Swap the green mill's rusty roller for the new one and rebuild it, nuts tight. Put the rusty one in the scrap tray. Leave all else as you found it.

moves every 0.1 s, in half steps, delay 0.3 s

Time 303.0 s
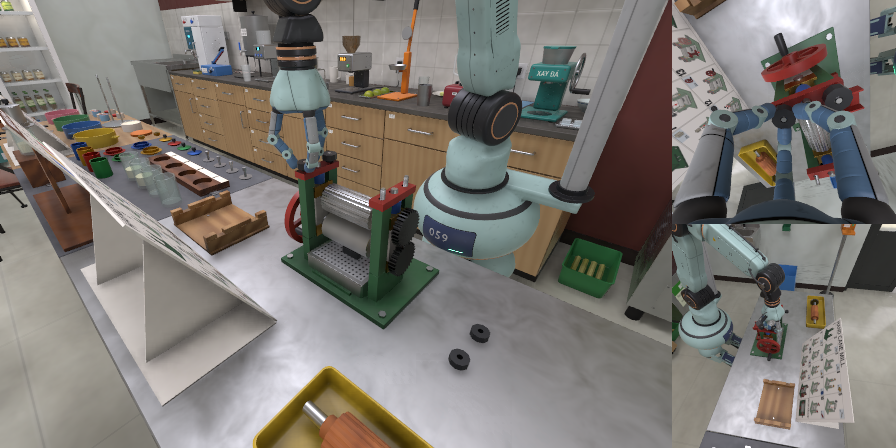C531 R484547386500600500598500480021t500481646i516510646m485510646e556454422

R500498500500614500500
R500498500500614500500
R500498500500614500500
R502498500500616500500
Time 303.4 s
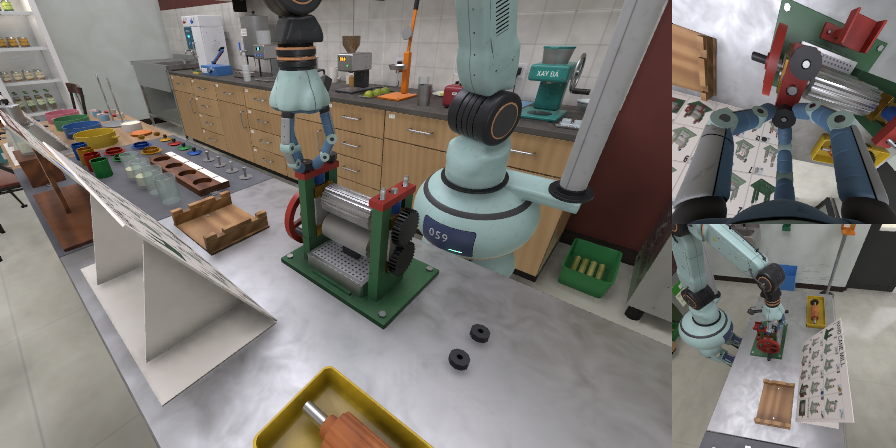C531 R484547386500600500548500412021t500481646i516510646m485510646e556454422

R502498500502614500500
R502498500502616500500
R502498500500614502500
R502498500500616502500
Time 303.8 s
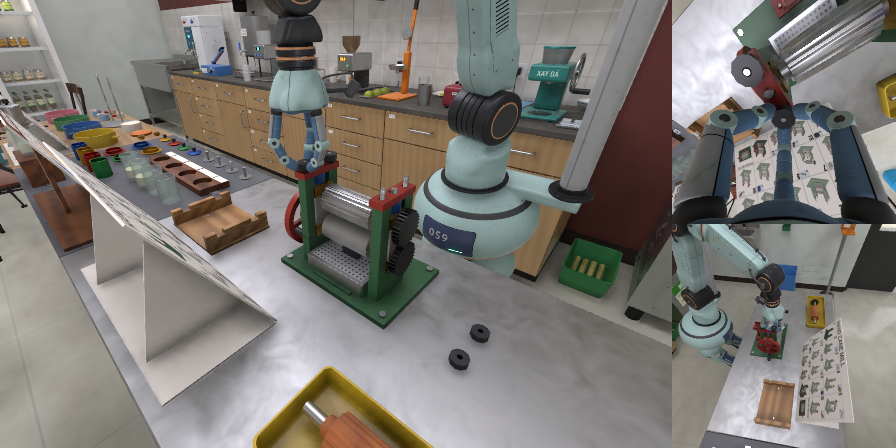C531 R484547386500600500464500407021t500481646i516510646m485509646e556454422

R502498498500616500500
R502498498500616500500
R502498498500614500500
R502498498500614500500
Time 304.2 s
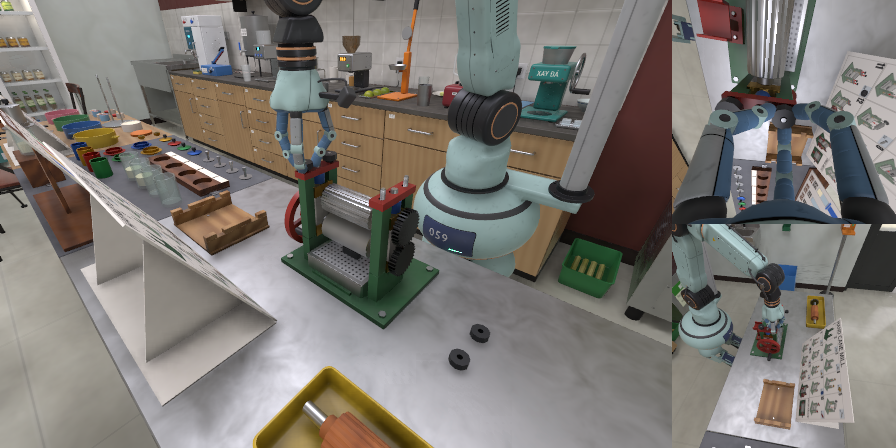C531 R484547386499600500405499468021t500481646i516510646m485509646e556454422

R500498498500616500500
R500498498500614500500
R500498498502614500500i477484484m523484484
R500498498502616500500
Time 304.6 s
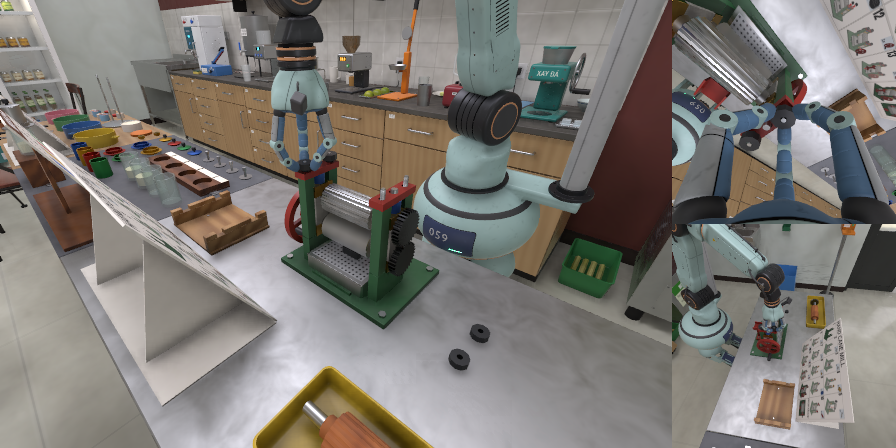C531 R484547386500600500414500551021t500481646i515510646m485509646e556454422

R500498496500616502500
R500498498500614502500
R498498498500614500500
R496498498500614500500i474487484m520481485
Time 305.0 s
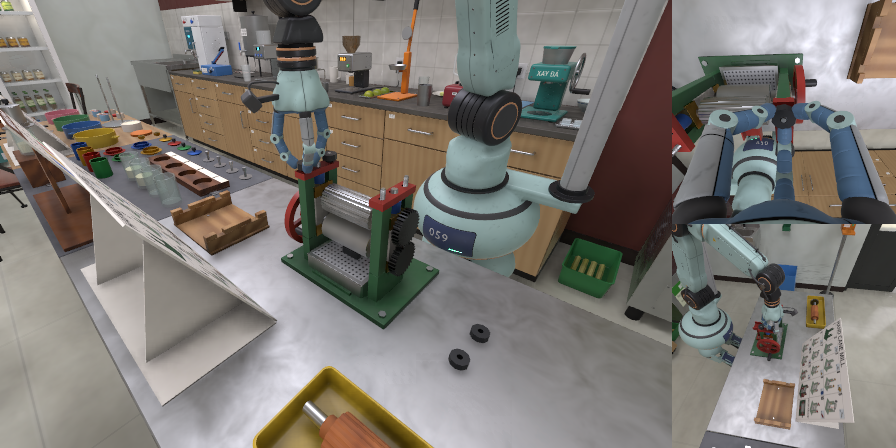C531 R484547386500600500484500599021t500481646i516509646m485510646e556454422

R496498498502610500500i472490484m517478485
R496498500502568500500
R498498502500524500500i468495483m515477486
Ri470497484m516475485
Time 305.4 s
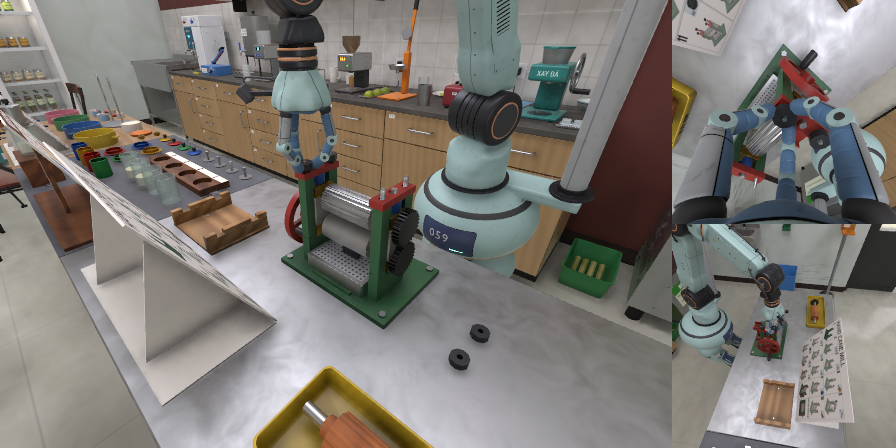C531 R484547386500600500564500577022t500481646i520504646m489514645e556454422

R500498500i470498484m516474484
Rt500515493i477495488m516482488
Rt500505498i492499497m505493497
R500496500t500499500i501501500m499501500
Rt500497500i502502500m497501500
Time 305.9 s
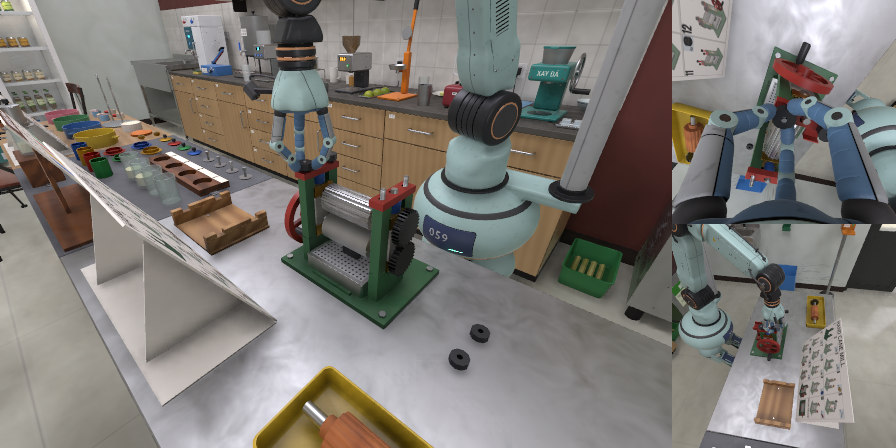C531 R484547386500600500578500563021t500482645i519502646m487513646e556454422

Rt500495500i504503500m496502500
Rm497501500
Rt500499500i503503500m496501500
R500496500t500499500i501505500m496499500
R500478498500494500500i499506500m496498500
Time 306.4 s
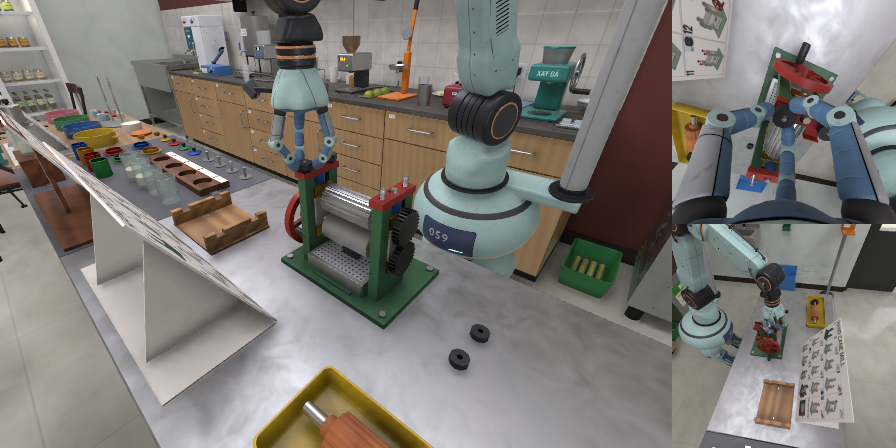C531 R484547386500600500578500563028t500478646i522504646m485515646e556454422

R505460495500486500500t500497501i500506501m495499501
R521462478500470500500t500497501i501504501m496499501
R541476459500452500500
R560490437500436500500i500502500
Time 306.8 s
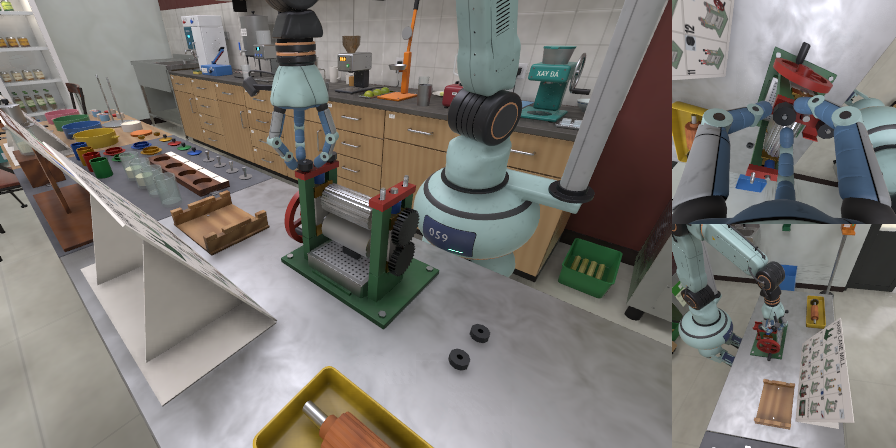C531 R484544386500600500577500564033t500476646i523509646m480515646e557454423

R574496422500426500500i500501500
R580500417500424498500i500501500
R583500415500422498500
R583500413498422498500
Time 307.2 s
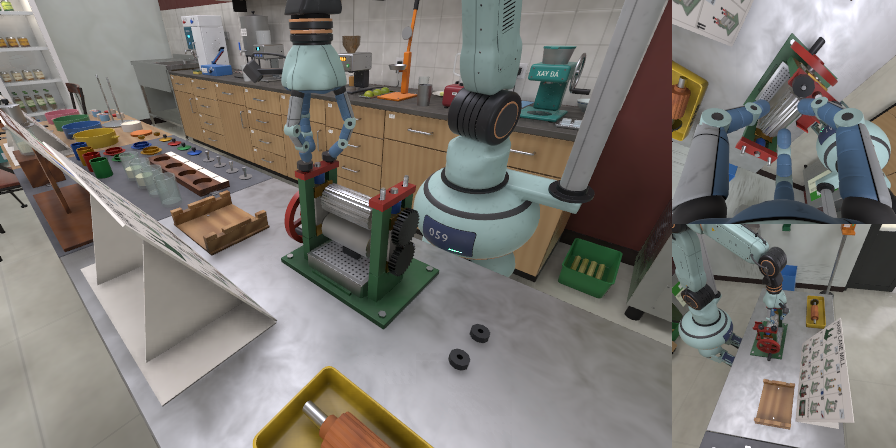C531 R492539377499600500551500586038t500473647i524513647m477514647e561452423

R581500415498422498500
R580502417498422498500
R583502413498422498500
R583502413498422498500
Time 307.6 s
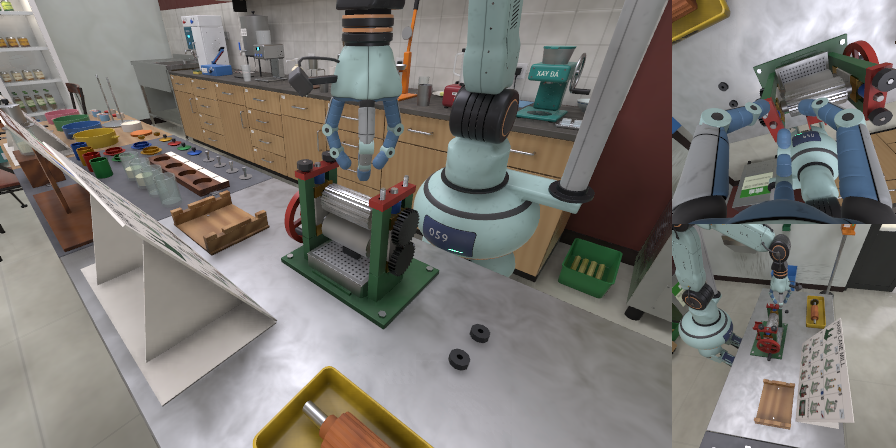C531 R510539359499600501494499600038t500473647i524514647m477514647e564452421

R578508417498420498500
R574528422498412498500
R562554433498406498500
R544582455498406498500
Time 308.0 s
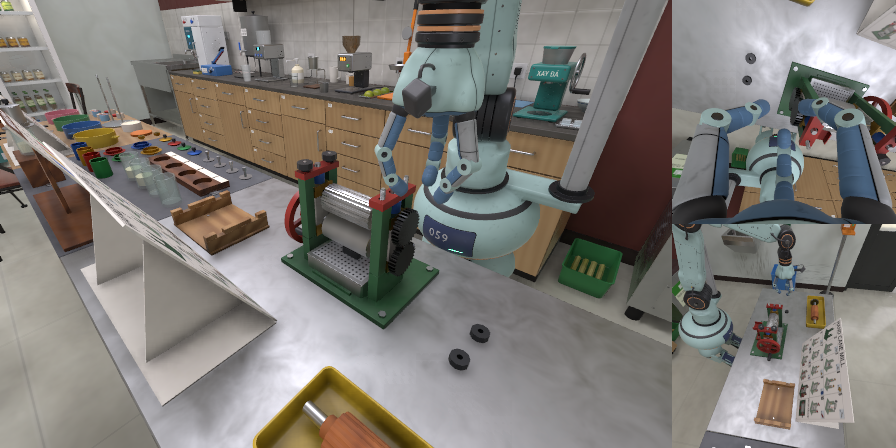C531 R527539340499600501440499580038t500473647i524514647m477514647e564454415

R523606475500408498500
R509616491500416498500
R502618498498420498500
R498612502498426498500
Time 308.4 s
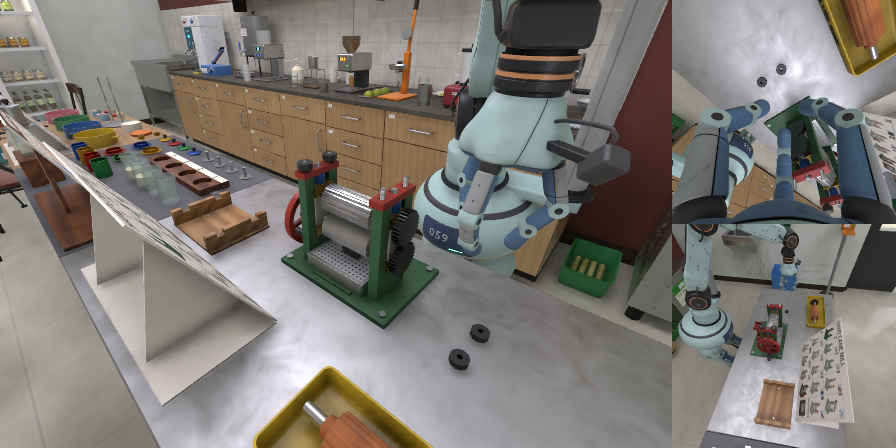C531 R541550326499600501403499523038t500473647i524514647m477514647e564458404

R500606502498430498500
R500580500498446500500
R500552500498464500500
R500526502500482500500
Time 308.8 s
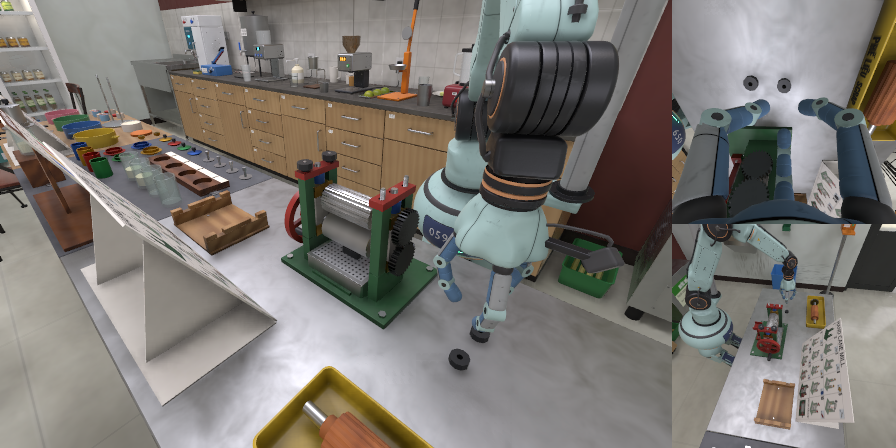C531 R542575325500600501407500462039t500473647i524514647m477514647e561465393

R500508502
hold
hold
hold
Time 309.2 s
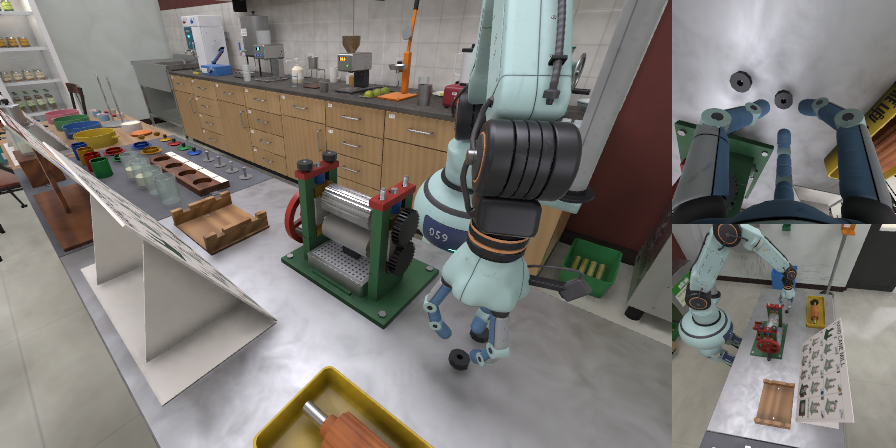C531 R542588325500600501422500437039t500473647i524514647m477514647e559469388

R500516500
R500534500498500500500
R500540500
R500538502t500506500i495497500m505497500
R500536502
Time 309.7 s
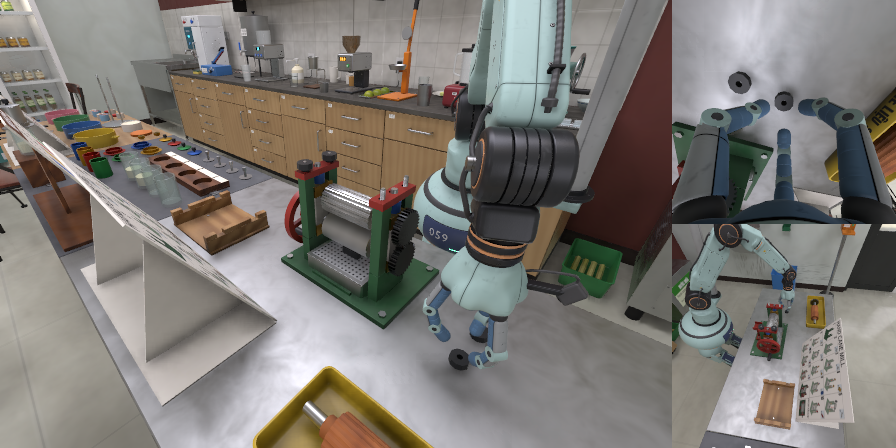C531 R542590325500600500422500437039t500473647i524514647m477514647e559470387

R500530500t500506500i495497500m505497500
R500516500t500506500i495497500m505497500
R500504500t500506500i495497500m505497500
Rt500502499i498499499m502499499
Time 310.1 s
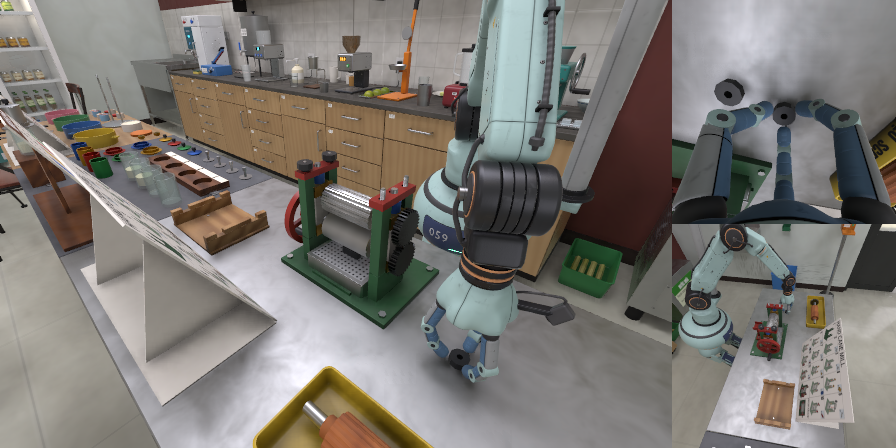C531 R542599325500600500423500437029t500478647i520511647m480511647e558473383

Rt500505497i493496496m507496496
Rt500509495i488493493m512493493
R500498500t500512494i486492492m514491492
R500476500t500511495
R500454500i487492493m513492493
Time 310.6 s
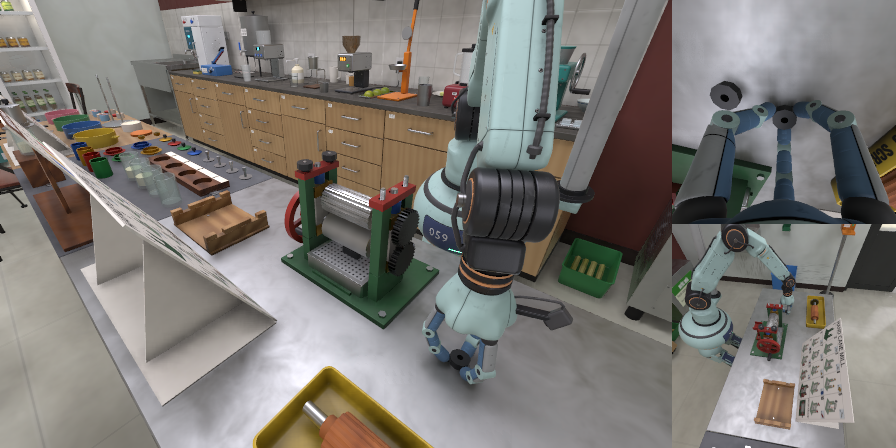C531 R542600325500600500423500437024t500481647i518510647m483510647e558474382

R500448500
R500456500
R500474500
hold
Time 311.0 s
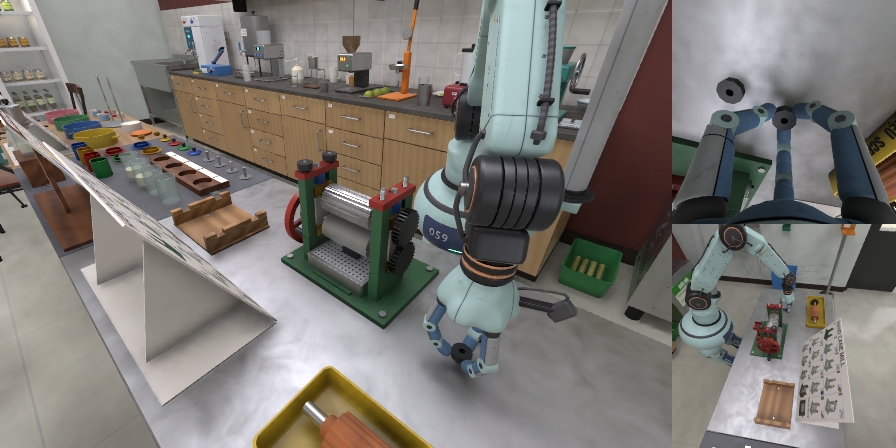C531 R542595325500600499422500437022t500481646i517510646m483510646e558472385

hold
hold
hold
R500476500500476500500
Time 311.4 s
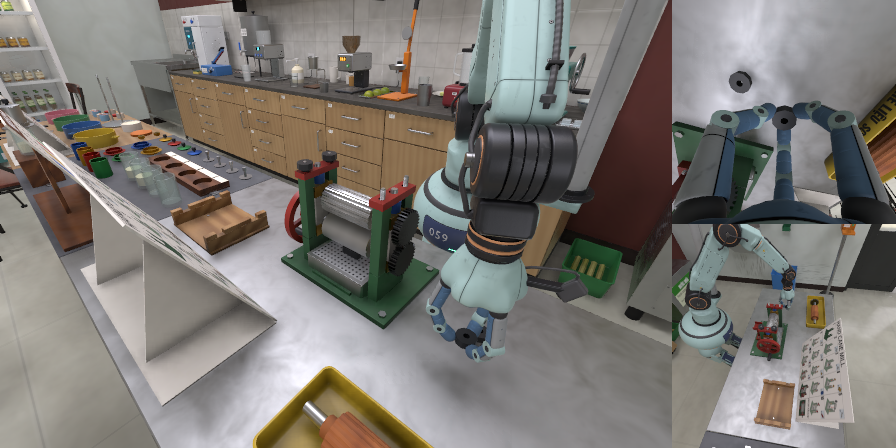C531 R542589325500600500422500437022t500481646i517510646m483510646e559469388

R500448500500450500500
R500422500500426500500
R500404500500406500500
R500396498500398500500
R500394498502394500500
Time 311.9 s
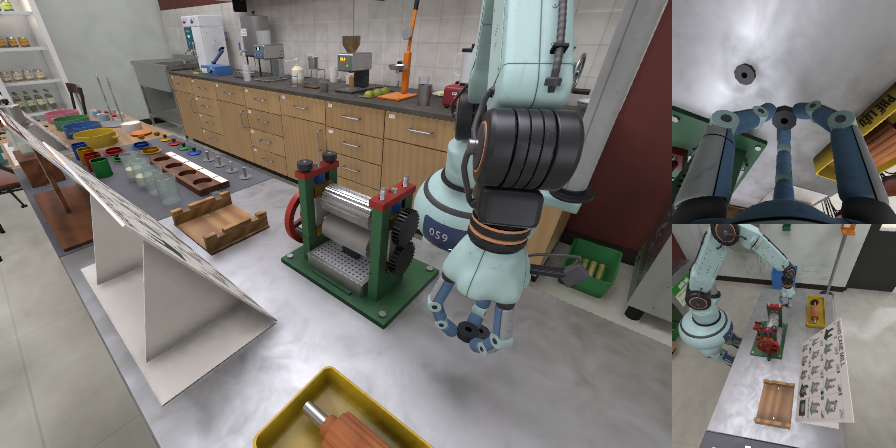C531 R542583325500600499435500424022t500481646i517510646m483510646e560467391

R500396500502396500500
R498396502502396498500
R491408509502396498500
R482424520500394500500
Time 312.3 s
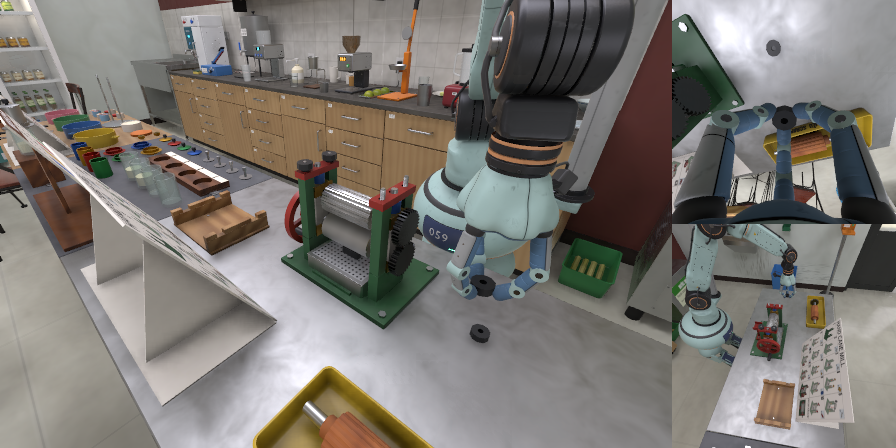C531 R542561325499600499505499400022t500481646i517510646m483510646e563460400

R463452542500394500500
R446476562500396500500
R437490573502398500500
R432496579502394500500
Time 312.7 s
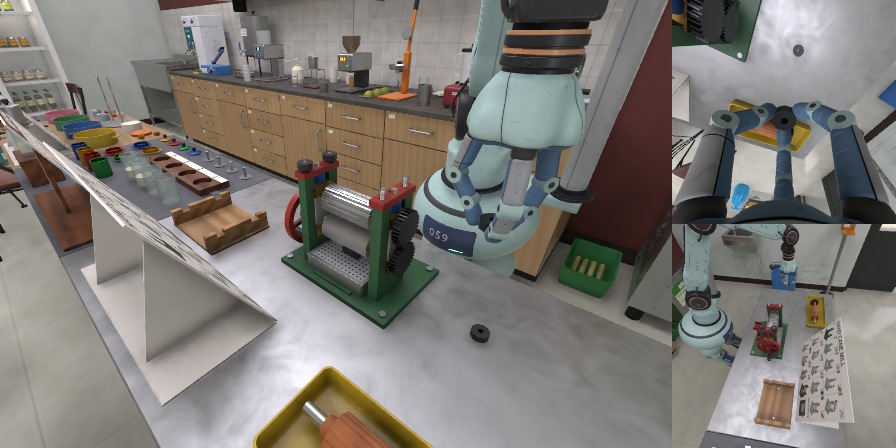C531 R540541327500600500575500433022t500481646i517510646m483510646e565456407

R430500578500394500500
R435500575500400500500i488491493m514493493
R449500560502422500500
R465500540502446500500
